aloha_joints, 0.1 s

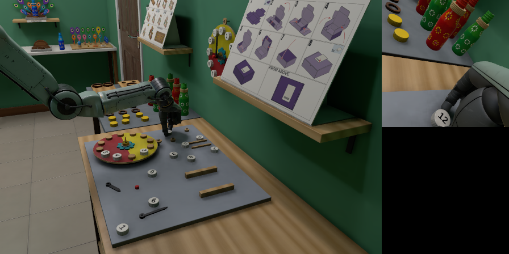R joints 29 31 65 26 -68 -46, 706 -237 35, 0 0 -100, 97 23 0, 15, tips 20 33 149, 20 81 150, 8 53 89, -14 49 80. Torso joints 666. Base. Camera -303 -932 610, 79 45 -42, 51 -86 2
[0.507, 0.535, 1.129, 0.450, -1.187, -0.804, 0.13, 0.020, 0.033, 0.149, 0.020, 0.081, 0.150, 0.008, 0.053, 0.089, -0.014, 0.049, 0.080, 0.666, 0.000, 0.000, 0.000]

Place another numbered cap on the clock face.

[0.507, 0.534, 1.129, 0.450, -1.187, -0.805, 0.00, 0.020, 0.039, 0.147, 0.020, 0.075, 0.148, 0.008, 0.053, 0.087, -0.014, 0.049, 0.078, 0.666, 0.000, 0.000, 0.000]
